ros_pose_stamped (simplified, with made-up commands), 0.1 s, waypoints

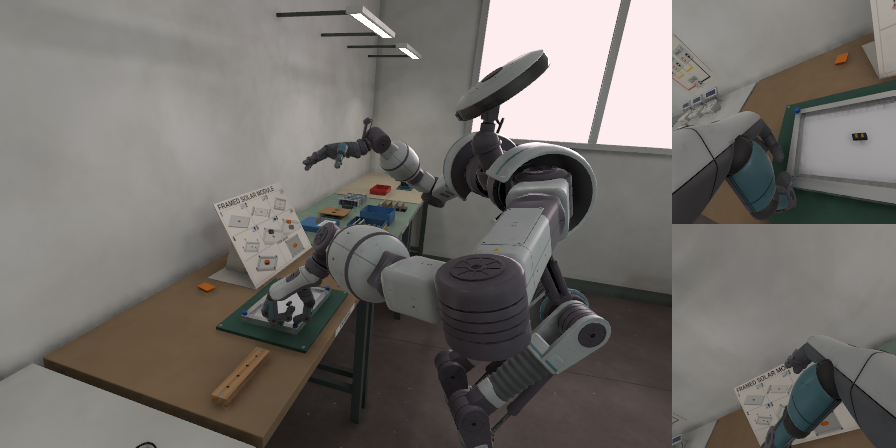R 608 -339 1166, 49 76 -43, 82 -57 -9, 119, tips 21 -14 152, 30 130 154, 6 130 155. L 657 219 837, -4 -1 -100, -98 -21 4, 8, tips 25 -38 135, 26 -80 135, 8 -54 93. Camera 549 1076 1385, 0 -95 -30, -100 -1 4
right_pose: {position: {x: 0.6076, y: -0.3385, z: 1.1658}, orientation: {x: -0.759, y: -0.370, z: -0.457, w: 0.279}}
right_gripper: {position: 0.1190}
right_thumb: {thumb_x: 0.0213, thumb_y: -0.0135, thumb_z: 0.1519}
right_index: {index_x: 0.0299, index_y: 0.1296, index_z: 0.1536}
right_middle: {middle_x: 0.0057, middle_y: 0.1302, middle_z: 0.1545}
left_pose: {position: {x: 0.6569, y: 0.2192, z: 0.8367}, orientation: {x: 0.778, y: -0.628, z: -0.013, w: 0.018}}
left_gripper: {position: 0.0082}
left_thumb: {thumb_x: 0.0250, thumb_y: -0.0383, thumb_z: 0.1350}
left_index: {index_x: 0.0259, index_y: -0.0798, index_z: 0.1355}
left_middle: {middle_x: 0.0081, middle_y: -0.0541, middle_z: 0.0927}

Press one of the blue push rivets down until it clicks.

right_pose: {position: {x: 0.6093, y: -0.3383, z: 1.1659}, orientation: {x: -0.761, y: -0.370, z: -0.455, w: 0.279}}
left_pose: {position: {x: 0.6648, y: 0.2166, z: 0.8514}, orientation: {x: 0.778, y: -0.628, z: -0.012, w: 0.015}}
left_gripper: {position: 0.0141}
left_thumb: {thumb_x: 0.0290, thumb_y: -0.0315, thumb_z: 0.1401}
left_index: {index_x: 0.0259, index_y: -0.0796, index_z: 0.1354}
left_middle: {middle_x: 0.0081, middle_y: -0.0544, middle_z: 0.0926}
